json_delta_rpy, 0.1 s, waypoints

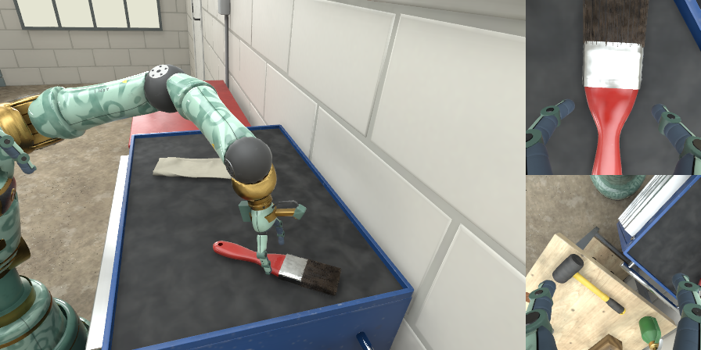R 383 -58 258, 0 0 -100, 0 100 0, 83, tips 0 -50 96, 0 49 97. L 551 221 33, 29 5 -96, 16 -99 0, 58, tips 0 34 97, 0 -34 97. Camera 712 -141 425, -40 75 -52, 87 49 4

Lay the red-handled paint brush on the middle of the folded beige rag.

{"right": {"position": {"x": -0.5, "y": 0.3, "z": 0.2}, "rotation": {"roll": 0.0, "pitch": -0.1, "yaw": 0.0}}, "left": {"position": {"x": -0.4, "y": 0.7, "z": -22.2}, "rotation": {"roll": 0.1, "pitch": -0.2, "yaw": 0.1}, "thumb": {"thumb_x": 0.0, "thumb_y": 0.1, "thumb_z": 0.0}, "index": {"index_x": 0.0, "index_y": -0.3, "index_z": 0.0}}}
